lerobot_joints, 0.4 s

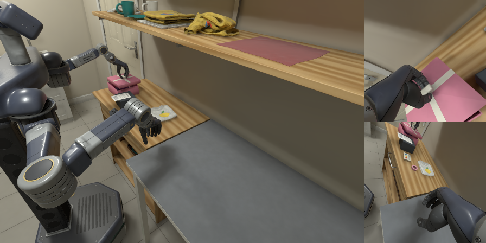R joints 71 93 -81 104 113 -65 -30, 439 -210 949, 0 0 -100, 48 87 0, 35, tips 15 21 125, 21 72 125, 4 72 125, -13 72 122, -28 74 109. L joints 97 79 -70 86 77 -71 0, 422 565 929, 0 -1 -100, -97 -25 0, 15, tips 15 -30 124, 21 -61 125, 4 -58 125, -13 -57 122, -28 -90 109. Torso joints 481. Base. Camera 335 -876 1495, 30 77 -57, 94 -34 4
{"right_j1.pos": 71.1, "right_j2.pos": 93.0, "right_j3.pos": -80.5, "right_j4.pos": 104.3, "right_j5.pos": 112.8, "right_j6.pos": -65.3, "right_j7.pos": -29.8, "right_grip.pos": 37, "right_thumb_x.pos": 15.2, "right_thumb_y.pos": 21.3, "right_thumb_z.pos": 124.7, "right_index_x.pos": 20.8, "right_index_y.pos": 71.7, "right_index_z.pos": 125.4, "right_middle_x.pos": 4.1, "right_middle_y.pos": 71.9, "right_middle_z.pos": 125.4, "right_ring_x.pos": -12.7, "right_ring_y.pos": 72.5, "right_ring_z.pos": 121.9, "right_little_x.pos": -27.5, "right_little_y.pos": 74.2, "right_little_z.pos": 109.3, "left_j1.pos": 96.8, "left_j2.pos": 79.0, "left_j3.pos": -70.3, "left_j4.pos": 86.2, "left_j5.pos": 77.3, "left_j6.pos": -71.2, "left_j7.pos": 0.2, "left_grip.pos": 16, "left_thumb_x.pos": 15.3, "left_thumb_y.pos": -29.6, "left_thumb_z.pos": 124.1, "left_index_x.pos": 21.0, "left_index_y.pos": -60.5, "left_index_z.pos": 125.0, "left_middle_x.pos": 4.4, "left_middle_y.pos": -58.5, "left_middle_z.pos": 125.3, "left_ring_x.pos": -12.7, "left_ring_y.pos": -56.6, "left_ring_z.pos": 121.6, "left_little_x.pos": -28.0, "left_little_y.pos": -90.2, "left_little_z.pos": 108.9, "t1.pos": 481.1, "forward.pos": 0.0, "left.pos": 0.0, "turn_left.pos": 0.0}

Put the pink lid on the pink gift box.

{"right_j1.pos": 71.0, "right_j2.pos": 93.0, "right_j3.pos": -80.6, "right_j4.pos": 104.3, "right_j5.pos": 112.7, "right_j6.pos": -65.2, "right_j7.pos": -29.8, "right_grip.pos": 37, "right_thumb_x.pos": 15.3, "right_thumb_y.pos": 21.5, "right_thumb_z.pos": 124.7, "right_index_x.pos": 20.8, "right_index_y.pos": 71.8, "right_index_z.pos": 125.4, "right_middle_x.pos": 4.0, "right_middle_y.pos": 72.5, "right_middle_z.pos": 125.3, "right_ring_x.pos": -12.6, "right_ring_y.pos": 72.5, "right_ring_z.pos": 121.9, "right_little_x.pos": -27.6, "right_little_y.pos": 73.9, "right_little_z.pos": 108.7, "left_j1.pos": 99.0, "left_j2.pos": 78.4, "left_j3.pos": -71.2, "left_j4.pos": 85.8, "left_j5.pos": 78.7, "left_j6.pos": -70.4, "left_j7.pos": -3.2, "left_grip.pos": 0, "left_thumb_x.pos": 14.4, "left_thumb_y.pos": -45.6, "left_thumb_z.pos": 119.1, "left_index_x.pos": 20.7, "left_index_y.pos": -52.5, "left_index_z.pos": 122.3, "left_middle_x.pos": 4.1, "left_middle_y.pos": -52.7, "left_middle_z.pos": 123.3, "left_ring_x.pos": -12.4, "left_ring_y.pos": -54.3, "left_ring_z.pos": 121.1, "left_little_x.pos": -27.5, "left_little_y.pos": -90.3, "left_little_z.pos": 109.0, "t1.pos": 481.5, "forward.pos": 0.1, "left.pos": -0.2, "turn_left.pos": 0.0}
